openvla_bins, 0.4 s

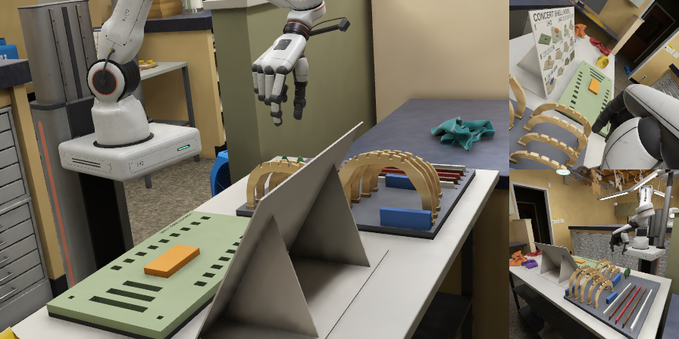R 80 -131 1551, 5 97 25, -59 23 -78, 40, tips 22 24 176, 21 108 178, 9 62 105, -14 57 94, -30 55 85. Base. Camera 575, -10 -95 -31

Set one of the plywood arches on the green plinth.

127 127 128 128 128 128 74 128 128 128 128 128 128 128 128 128 128 128 128 128 128 128 146 135 128
